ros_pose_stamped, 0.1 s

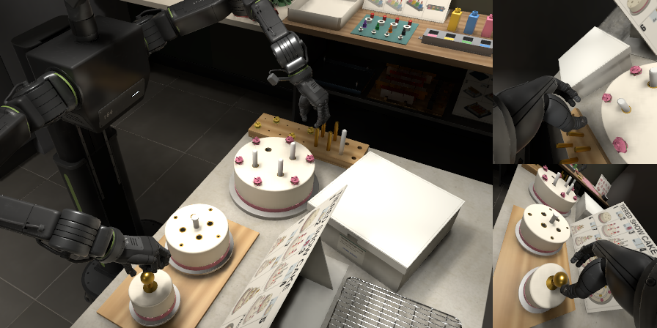R 500 -383 1058, 0 0 -100, 61 79 0, 44, tips 13 11 104, 20 67 105, 5 68 105, -8 34 56, -18 32 50. L 627 195 1098, -1 0 -100, -99 14 1, 28, tips 13 -19 105, 20 -60 106, 5 -60 106, -8 -34 55, -18 -33 50. Base. Camera 949 -733 1811, -37 64 -67, 88 48 -2
right_pose: {position: {x: 0.5004, y: -0.3832, z: 1.0576}, orientation: {x: -0.321, y: -0.947, z: 0.002, w: 0.001}}
right_gripper: {position: 0.0435}
right_thumb: {thumb_x: 0.0127, thumb_y: 0.0114, thumb_z: 0.1044}
right_index: {index_x: 0.0196, index_y: 0.0675, index_z: 0.1051}
right_middle: {middle_x: 0.0052, middle_y: 0.0676, middle_z: 0.1048}
right_ring: {ring_x: -0.0083, ring_y: 0.0338, ring_z: 0.0556}
right_little: {little_x: -0.0179, little_y: 0.0324, little_z: 0.0498}
left_pose: {position: {x: 0.6265, y: 0.1947, z: 1.0984}, orientation: {x: 0.657, y: -0.754, z: -0.001, w: 0.004}}
left_gripper: {position: 0.0282}
left_thumb: {thumb_x: 0.0127, thumb_y: -0.0189, thumb_z: 0.1046}
left_index: {index_x: 0.0199, index_y: -0.0597, index_z: 0.1055}
left_middle: {middle_x: 0.0051, middle_y: -0.0596, middle_z: 0.1057}
left_ring: {ring_x: -0.0085, ring_y: -0.0341, ring_z: 0.0549}
left_little: {little_x: -0.0181, little_y: -0.0331, little_z: 0.0499}
base: {forward: 0.0000, left: 0.0000, turn_left: 0.000}

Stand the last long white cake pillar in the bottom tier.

right_pose: {position: {x: 0.5008, y: -0.3829, z: 1.0575}, orientation: {x: -0.321, y: -0.947, z: 0.002, w: 0.001}}
right_thumb: {thumb_x: 0.0129, thumb_y: 0.0115, thumb_z: 0.1044}
right_middle: {middle_x: 0.0052, middle_y: 0.0678, middle_z: 0.1048}
right_ring: {ring_x: -0.0084, ring_y: 0.0339, ring_z: 0.0557}
right_little: {little_x: -0.0177, little_y: 0.0323, little_z: 0.0497}
left_pose: {position: {x: 0.6684, y: 0.2520, z: 1.0879}, orientation: {x: 0.657, y: -0.754, z: -0.001, w: -0.001}}
left_gripper: {position: 0.0284}
left_thumb: {thumb_x: 0.0128, thumb_y: -0.0187, thumb_z: 0.1046}
left_middle: {middle_x: 0.0051, middle_y: -0.0597, middle_z: 0.1057}
left_ring: {ring_x: -0.0085, ring_y: -0.0341, ring_z: 0.0543}
left_little: {little_x: -0.0175, little_y: -0.0335, little_z: 0.0491}
base: {forward: 0.0001, left: 0.0001, turn_left: 0.000}
